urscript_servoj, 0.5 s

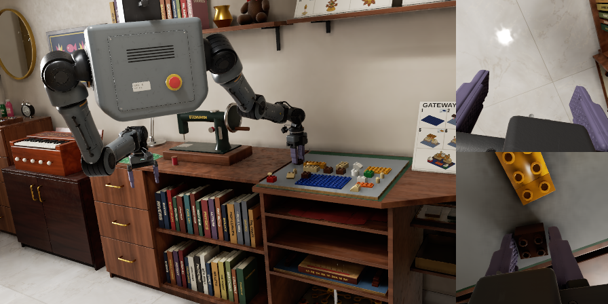R joints 37 29 47 35 44 -76 62, 395 -713 793, 0 0 -100, -37 93 0, 37. L joints 15 -9 -28 79 -7 -97 36, 463 -11 809, 0 0 -100, 0 -100 0, 94. Torso joints 477. Base. Camera -1371 257 1367, 91 -33 -25, -36 -93 -9
servoj([0.6373, 0.5035, 0.8236, 0.6129, 0.7734, -1.3195, 1.0844]) # right
rq_move(153) # right
servoj([0.2653, -0.1641, -0.4957, 1.3786, -0.1169, -1.6900, 0.6360]) # left
rq_move(0) # left
set_torso([0.477])
set_base([0.000, 0.000, 0.0000])

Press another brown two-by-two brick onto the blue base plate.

servoj([0.6089, 0.4920, 0.8033, 0.6830, 0.8253, -1.3745, 1.0438]) # right
rq_move(254) # right
servoj([0.2644, -0.1637, -0.4959, 1.3796, -0.1170, -1.6902, 0.6360]) # left
set_base([0.000, 0.000, 0.0004])
